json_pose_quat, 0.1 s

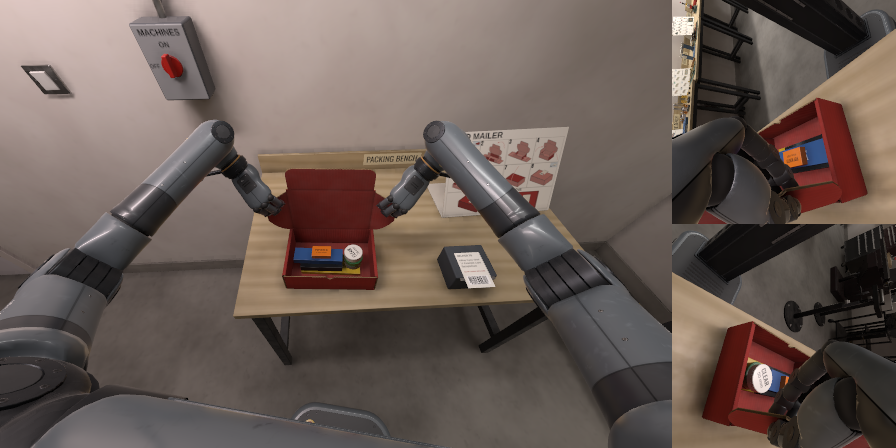R 636 -73 203, 36 36 -86, -88 45 -17, 0, tips 17 36 123, 24 52 123, 6 54 123, -13 54 121. L 591 258 207, 44 -25 -86, 73 65 19, 0, tips 17 -36 123, 24 -52 124, 6 -53 124, -13 -52 121. Base. Head 8 50. Camera 127 11 722, 64 9 -77, 14 -99 0
{"right": {"position": [0.636, -0.073, 0.203], "rotation": [0.256, -0.522, 0.812, 0.057], "gripper": 0.000, "thumb": [0.017, 0.036, 0.123], "index": [0.024, 0.052, 0.123], "middle": [0.006, 0.054, 0.123], "ring": [-0.013, 0.054, 0.121]}, "left": {"position": [0.591, 0.258, 0.207], "rotation": [0.262, 0.416, 0.871, -0.017], "gripper": 0.000, "thumb": [0.017, -0.036, 0.123], "index": [0.024, -0.052, 0.124], "middle": [0.006, -0.053, 0.124], "ring": [-0.013, -0.052, 0.121]}, "base": [0.000, 0.000, 0.000], "head": [0.140, 0.871]}

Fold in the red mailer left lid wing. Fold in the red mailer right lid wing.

{"right": {"position": [0.631, -0.070, 0.204], "rotation": [0.242, -0.481, 0.840, 0.071], "thumb": [0.018, 0.046, 0.120], "index": [0.024, 0.050, 0.122], "middle": [0.006, 0.053, 0.123], "ring": [-0.013, 0.049, 0.119]}, "left": {"position": [0.587, 0.254, 0.206], "rotation": [0.250, 0.368, 0.895, -0.032], "thumb": [0.019, -0.047, 0.120], "index": [0.024, -0.050, 0.123], "middle": [0.006, -0.052, 0.123], "ring": [-0.013, -0.048, 0.120]}}
